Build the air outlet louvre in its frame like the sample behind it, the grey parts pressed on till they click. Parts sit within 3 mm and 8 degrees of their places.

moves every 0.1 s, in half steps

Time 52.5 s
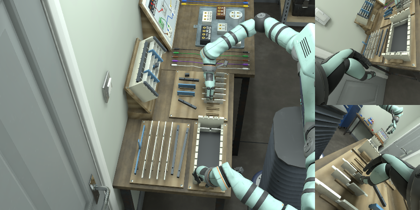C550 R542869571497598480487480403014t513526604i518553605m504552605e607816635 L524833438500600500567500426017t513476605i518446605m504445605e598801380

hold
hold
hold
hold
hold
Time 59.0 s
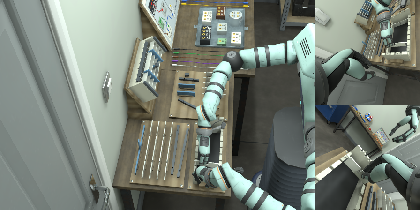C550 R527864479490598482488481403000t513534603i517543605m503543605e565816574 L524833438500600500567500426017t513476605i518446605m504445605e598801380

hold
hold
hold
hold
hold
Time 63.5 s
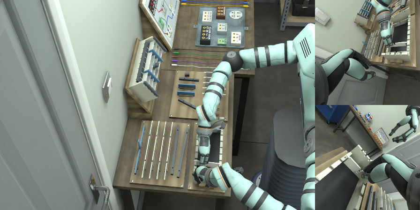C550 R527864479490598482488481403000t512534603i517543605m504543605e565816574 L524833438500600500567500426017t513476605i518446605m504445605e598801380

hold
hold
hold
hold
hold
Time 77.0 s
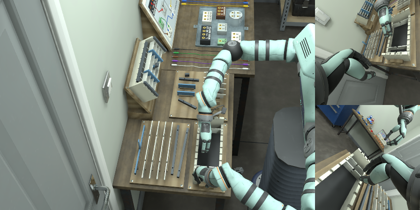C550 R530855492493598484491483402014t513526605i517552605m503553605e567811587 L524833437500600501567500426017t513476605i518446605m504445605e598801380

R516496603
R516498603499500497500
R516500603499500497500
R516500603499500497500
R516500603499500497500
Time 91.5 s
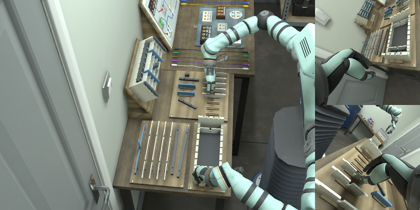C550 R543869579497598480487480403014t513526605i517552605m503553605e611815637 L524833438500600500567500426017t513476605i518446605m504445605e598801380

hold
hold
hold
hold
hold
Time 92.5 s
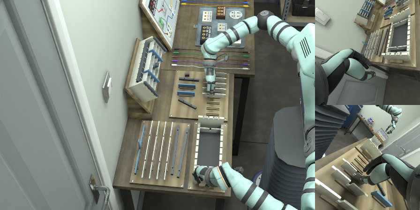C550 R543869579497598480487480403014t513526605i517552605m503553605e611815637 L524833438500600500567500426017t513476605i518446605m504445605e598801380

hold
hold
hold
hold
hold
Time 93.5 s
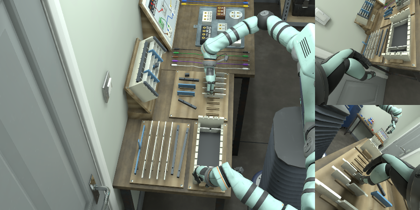C550 R543869579497598480487480403014t513526605i517552605m503553605e611815637 L524833438500600500567500426017t513476605i518446605m504445605e598801380

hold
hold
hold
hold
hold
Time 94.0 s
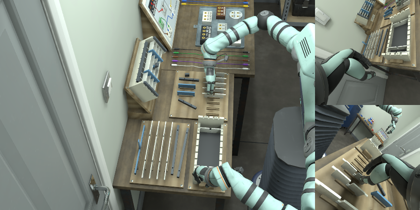C550 R543869579497598480487480403014t513526605i517552605m503553605e611815637 L524833438500600500567500426017t513476605i518446605m504445605e598801380

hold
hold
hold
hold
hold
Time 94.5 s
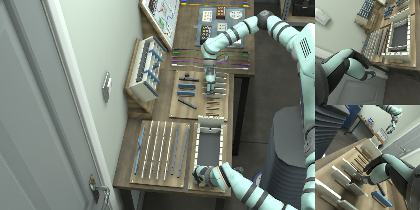C550 R543869579497598480487480403014t513526605i517552605m503553605e611815637 L524833438500600500567500426017t513476605i518446605m504445605e598801380

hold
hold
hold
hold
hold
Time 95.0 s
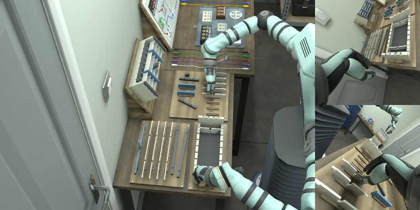C550 R543869579497598480487480403014t513526605i517552605m503553605e611815637 L524833438500600500567500426017t513476605i518446605m504445605e598801380

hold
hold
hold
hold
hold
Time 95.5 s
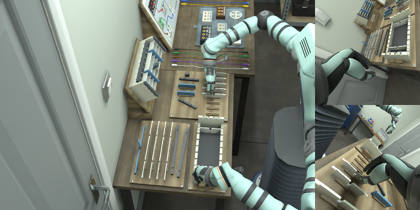C550 R543869579497598480487480403014t513526605i517552605m503553605e611815637 L524833438500600500567500426017t513476605i518446605m504445605e598801380

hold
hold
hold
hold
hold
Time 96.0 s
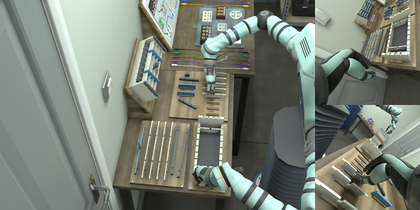C550 R543869579497598480487480403014t513526605i517552605m503553605e611815637 L524833438500600500567500426017t513476605i518446605m504445605e598801380

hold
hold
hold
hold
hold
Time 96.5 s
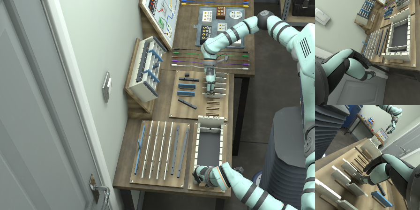C550 R543869579497598480487480403014t513526605i517552605m503553605e611815637 L524833438500600500567500426017t513476605i518446605m504445605e598801380

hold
Rt500502500
R502504501t500506500i501495500m500495500
R500512500500502500500
R500516500t500506500i500495500
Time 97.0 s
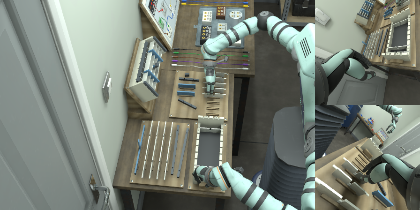C550 R543871579497598480486480403007t513530605i518549605m503550605e610816637 L524833438500600500567500426017t513476605i518446605m504445605e598801380

R502514501t500506500i500495500m500495500
R503506499t500506500i500495500m500495500
Rt500502500m500495500
Rt501510496i499494497m501498498
Rt503527486i498484491m501493495
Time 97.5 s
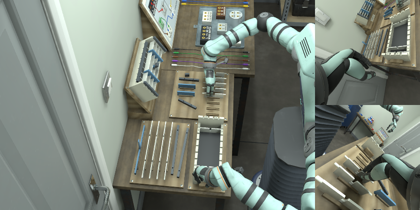C550 R543873579497598481486480403000t513533605i518545606m503545606e610817637 L524833438500600500567500426017t513476605i518446605m504445605e598801380

Rt506540473i497475484m501488492
Rt507541470i497472482m501486492
Rt507539471
R503492499m500485491
R502472501t507538472
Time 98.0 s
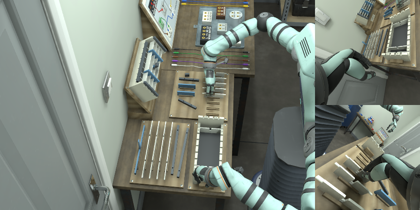C550 R543872579497598481486480403000t513537604i518545605m502546605e610817637 L524833438500600500567500426017t513476605i518446605m504445605e598801380

R501446498
R501416494
R501402485
R495418453e477466493
R489446420e456482480
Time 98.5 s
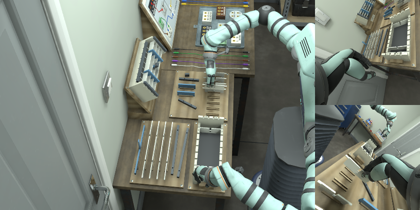C550 R542852574497598481486480403000t513537604i518545605m503546605e609807638 L524833438500600500567500426017t513476605i518446605m504445605e598801380

R488474401499500502500
R487490394
R486496392500500504500
R486498392
R488498392e434506445
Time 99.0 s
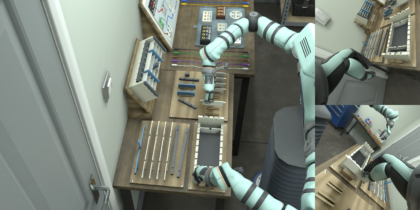C550 R537849545495598481486481403000t513537604i518545605m503546605e593809627 L524833438500600500567500426017t513476605i518446605m504445605e598801380

R488498392498500504500e435502439
R486498392500500504500
R486498392500500504500
R488498392
R487496394498500504500
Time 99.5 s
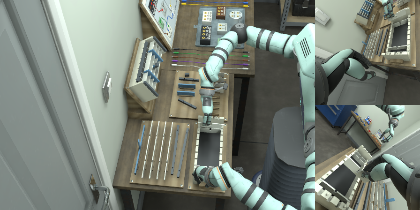C550 R533850518493598482487481403000t513537604i518545605m503546605e575809608 L524833438500600500567500426017t513476605i518446605m504445605e598801380

R485498393500500504500
R487504394500500504500
R490528407e473514414
R491552426498502504500
R494560459
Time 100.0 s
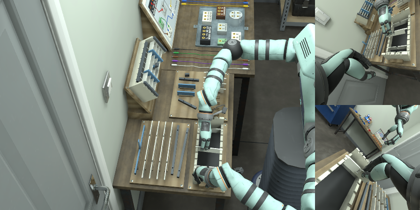C550 R529856488491598482488481403000t513537604i518545605m503546605e566812585 L524833437500600500567500426017t513476605i518446605m504445605e598801380

R499552488
R502530501499500502500
R503508504
hold
hold
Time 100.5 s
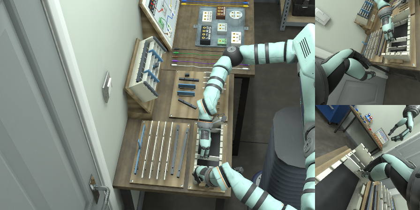C550 R528863487490598481488480403000t513537604i518545605m503546605e566817582 L524833438500600500567500426017t513476605i518446605m504445605e599801380

Rt507537473i497471481
hold
hold
hold
hold
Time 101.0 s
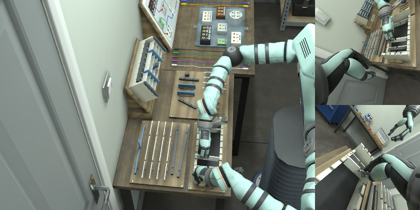C550 R528863487490598481488480403000t513537604i518545605m503546605e566817582 L524833438500600500567500426017t513476605i518446605m504445605e598801380

hold
hold
hold
hold
hold
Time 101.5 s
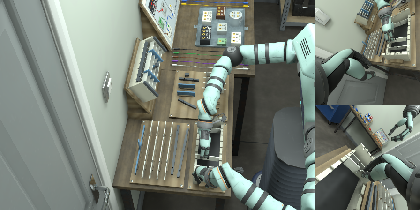C550 R528863487490598481488480403000t513537604i518545605m503546605e566817582 L524833438500600500567500426017t513476605i518446605m504445605e598801380

hold
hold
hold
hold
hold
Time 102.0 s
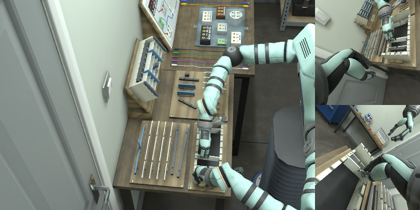C550 R528863487490598481488480403000t513537604i518545605m503546605e566817582 L524833438500600500567500426017t513476605i518446605m504445605e598801380

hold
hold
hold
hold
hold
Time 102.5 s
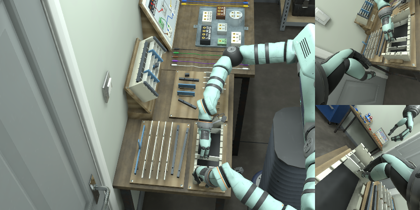C550 R528863487490598482488480403000t513537604i518545605m503546605e566817582 L524833438500600500567500426017t513476605i518446605m504445605e598801380

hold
Rt506537474m502484490
hold
hold
hold
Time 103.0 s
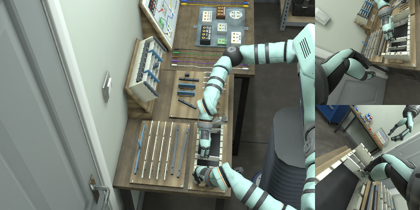C550 R528863487490598481488480403000t513537604i518545605m503546605e566817582 L524833438500600500567500426017t513476605i518446605m504445605e598801380

hold
hold
hold
hold
hold
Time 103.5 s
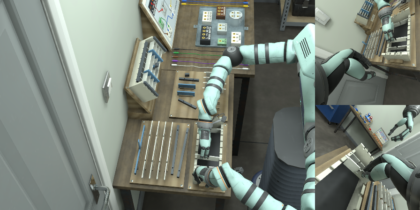C550 R528863487490598481488480403000t513537604i518545605m503546605e566817582 L524833438500600500567500426017t513476605i518446605m504445605e598801380

hold
hold
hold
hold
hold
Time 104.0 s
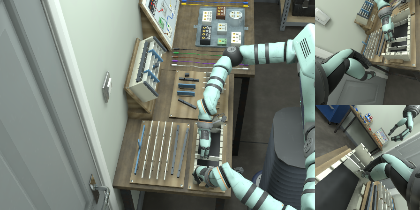C550 R528863487490598481488480403000t513537604i518545605m503546605e566817582 L524833438500600500567500426017t513476605i518446605m504445605e598801380

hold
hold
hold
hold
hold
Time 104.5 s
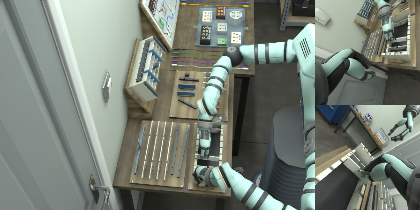C550 R528863487490598482488480403000t513537604i518545605m503546605e566817582 L524833438500600500567500426017t513476605i518446605m504445605e598801380

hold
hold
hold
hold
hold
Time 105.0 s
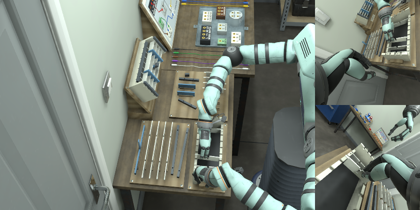C550 R528863487490598481488480403000t513537604i518545605m503546605e566817582 L524833438500600500567500426017t513476605i518446605m504445605e598801380

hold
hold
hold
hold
Ri497470480
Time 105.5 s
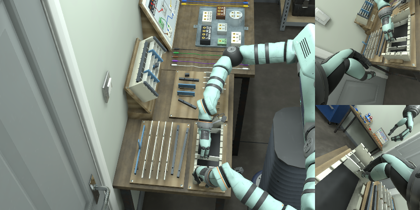C550 R528863487490598481488480403000t513537604i518545605m503546605e566817582 L524833438500600500567500426017t513476605i518446605m504445605e598801380

hold
hold
hold
hold
hold
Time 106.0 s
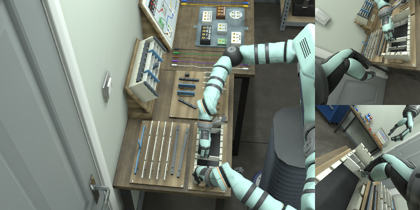C550 R528863487490598481488480403000t513537604i518545605m503546605e566817582 L524833438500600500567500426017t513476605i518446605m504445605e598801380

hold
hold
hold
hold
hold
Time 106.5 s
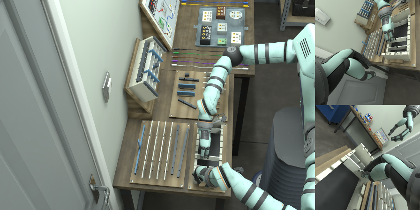C550 R528863487490598481488480403000t513537604i518545605m503546605e566817582 L524833438500600500567500426017t513476605i518446605m504445605e598801380

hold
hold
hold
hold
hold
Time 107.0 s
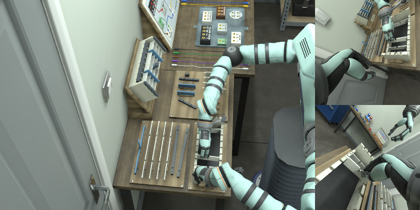C550 R528863487490598481488480403000t513537604i518545605m503546605e566817582 L524833438500600500567500426017t513476605i518446605m504445605e598801380

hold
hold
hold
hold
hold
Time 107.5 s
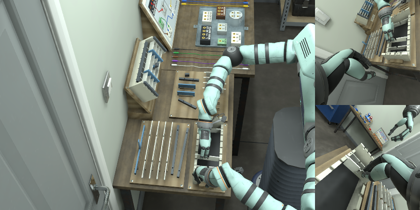C550 R528863487490598481488480403000t513537604i518545605m503546605e566817582 L524833438500600500567500426017t513476605i518446605m504445605e598801380

R504500502
R503504504t507536475
R504504502
R504504502
R506504501
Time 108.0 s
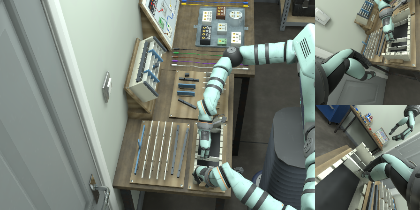C550 R528865487490598481488480403000t513536604i518545605m503545605e567818583 L524833438500600500567500426017t513476605i518446605m504445605e598801380

R508504502498498499500
R504506502498498495500
R499510502498500490500
R499516502498500490500
R501520503499500493500
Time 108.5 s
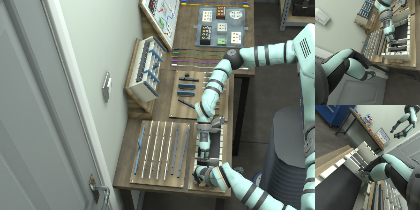C550 R529869487496598480487480403000t513536604i518545605m503545604e567821581 L524833438500600500567500426017t513476605i518446605m504445605e598801380

R502516501
R502510501
R504504502
R504500502
hold
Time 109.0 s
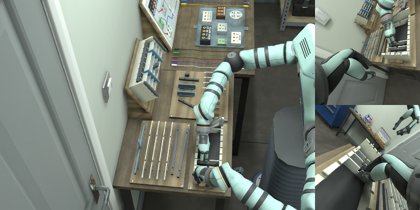C550 R529872487498598480487480403000t513536604i518545605m503545604e568824581 L524833438500600500567500426017t513476605i518446605m504445605e598801380

hold
hold
hold
hold
hold
